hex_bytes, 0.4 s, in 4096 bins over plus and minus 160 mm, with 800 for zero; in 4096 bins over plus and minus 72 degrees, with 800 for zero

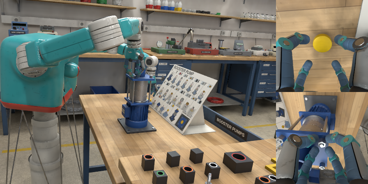R 0 225 1090, 8 98 16, -91 0 42, 21, tips 0 -17 123, 18 0 123, 0 17 124, -17 0 123. L 101 443 1540, 0 100 0, 88 0 -48, 60, tips 0 37 123, 37 0 123, 0 -36 123, -36 0 123. Base. Camera 498, 2 27 96, 100 -7 0

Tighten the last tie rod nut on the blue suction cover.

8008048217F180D281EA980083A80E7AE8008018007B47F38478007FD80080080080080080086A800800800800800800800800800800800800800800800
